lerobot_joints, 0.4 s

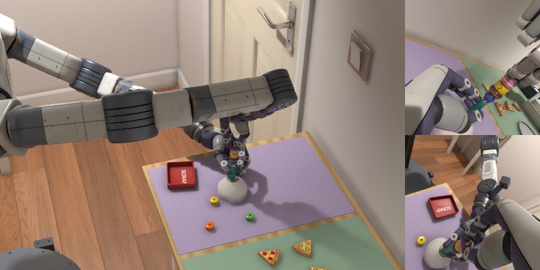R joints -67 146 49 55 157 -91 -107, 600 -270 967, 0 0 -100, -43 90 0, 7, tips 14 33 124, 24 52 126, 7 56 125, -10 43 56, -22 42 51. L joints 51 -1 -62 64 80 -16 45, 602 -263 876, -20 -96 -21, -98 20 0, 6, tips 15 -35 125, 24 -56 126, 6 -57 125, -10 -43 56, -22 -42 51. Torso joints 601. Camera 179 -1392 1973, 23 74 -63, 95 -30 -1
{"right_j1.pos": -66.7, "right_j2.pos": 146.3, "right_j3.pos": 49.0, "right_j4.pos": 54.5, "right_j5.pos": 157.4, "right_j6.pos": -90.8, "right_j7.pos": -107.2, "right_grip.pos": 7, "right_thumb_x.pos": 14.4, "right_thumb_y.pos": 32.9, "right_thumb_z.pos": 124.1, "right_index_x.pos": 24.3, "right_index_y.pos": 52.3, "right_index_z.pos": 125.9, "right_middle_x.pos": 6.8, "right_middle_y.pos": 56.5, "right_middle_z.pos": 125.4, "right_ring_x.pos": -9.8, "right_ring_y.pos": 42.9, "right_ring_z.pos": 55.9, "right_little_x.pos": -22.0, "right_little_y.pos": 41.9, "right_little_z.pos": 50.7, "left_j1.pos": 51.0, "left_j2.pos": -1.4, "left_j3.pos": -62.2, "left_j4.pos": 64.3, "left_j5.pos": 79.7, "left_j6.pos": -16.5, "left_j7.pos": 45.3, "left_grip.pos": 7, "left_thumb_x.pos": 15.2, "left_thumb_y.pos": -35.1, "left_thumb_z.pos": 124.8, "left_index_x.pos": 23.7, "left_index_y.pos": -56.2, "left_index_z.pos": 126.1, "left_middle_x.pos": 6.4, "left_middle_y.pos": -56.6, "left_middle_z.pos": 125.2, "left_ring_x.pos": -10.4, "left_ring_y.pos": -43.1, "left_ring_z.pos": 55.7, "left_little_x.pos": -21.9, "left_little_y.pos": -41.6, "left_little_z.pos": 50.9, "t1.pos": 600.8}

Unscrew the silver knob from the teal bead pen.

{"right_j1.pos": -59.2, "right_j2.pos": 134.5, "right_j3.pos": 48.2, "right_j4.pos": 74.6, "right_j5.pos": 150.9, "right_j6.pos": -63.3, "right_j7.pos": -71.5, "right_grip.pos": 22, "right_thumb_x.pos": 14.3, "right_thumb_y.pos": 25.0, "right_thumb_z.pos": 123.4, "right_index_x.pos": 24.6, "right_index_y.pos": 63.1, "right_index_z.pos": 125.2, "right_middle_x.pos": 6.9, "right_middle_y.pos": 65.7, "right_middle_z.pos": 124.9, "right_ring_x.pos": -9.8, "right_ring_y.pos": 41.9, "right_ring_z.pos": 56.9, "right_little_x.pos": -22.0, "right_little_y.pos": 40.8, "right_little_z.pos": 51.7, "left_j1.pos": 51.0, "left_j2.pos": -1.3, "left_j3.pos": -62.2, "left_j4.pos": 64.4, "left_j5.pos": 79.9, "left_j6.pos": -16.4, "left_j7.pos": 45.1, "left_grip.pos": 0, "left_thumb_x.pos": 16.1, "left_thumb_y.pos": -53.4, "left_thumb_z.pos": 118.6, "left_index_x.pos": 21.7, "left_index_y.pos": -44.6, "left_index_z.pos": 121.4, "left_middle_x.pos": 5.9, "left_middle_y.pos": -49.4, "left_middle_z.pos": 122.1, "left_ring_x.pos": -10.6, "left_ring_y.pos": -43.4, "left_ring_z.pos": 55.5, "left_little_x.pos": -21.5, "left_little_y.pos": -41.6, "left_little_z.pos": 50.9, "t1.pos": 600.5}
